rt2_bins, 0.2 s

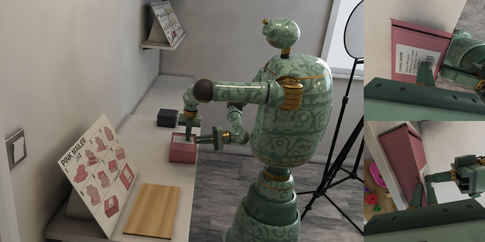R 405 8 870, 97 16 -18, 18 2 98, 12. L 459 17 875, 2 0 -100, -99 -14 -2, 0. Base. Camera 269 1468 1551, 14 -92 -37, -98 -18 7

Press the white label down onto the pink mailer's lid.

0 128 128 128 128 128 128 227 125 128 127 128 128 128 255 128 128 128
